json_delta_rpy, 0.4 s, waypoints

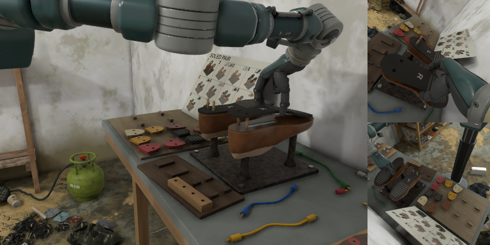R 617 -295 1010, -1 -2 -100, 6 100 -2, 66, tips 15 7 124, 24 86 125, 7 90 125, -10 42 58, -21 41 53. Base. Camera 51 -860 1226, 46 83 -32, 87 -49 0

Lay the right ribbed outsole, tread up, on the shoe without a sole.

{"arm": {"position": {"x": 1.0, "y": 1.7, "z": -3.2}, "rotation": {"roll": -6.4, "pitch": 0.1, "yaw": 0.0}, "grip": 0.55, "thumb": {"thumb_x": 0.5, "thumb_y": 6.8, "thumb_z": 0.1}, "index": {"index_x": -0.7, "index_y": -3.4, "index_z": 0.1}, "middle": {"middle_x": -0.1, "middle_y": -3.9, "middle_z": -0.2}, "ring": {"ring_x": -0.2, "ring_y": 0.3, "ring_z": -0.3}, "little": {"little_x": 0.5, "little_y": 0.0, "little_z": -0.1}}, "base": {"forward": 0.0, "left": 0.1, "turn_left": 0.1}}
